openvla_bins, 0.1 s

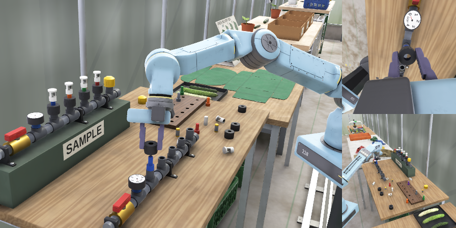R -34 77 953, -6 100 -4, -100 -6 5, 32. Base. Camera 571, 5 -93 -37

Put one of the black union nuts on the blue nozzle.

128 133 130 128 127 130 92 128 128 128
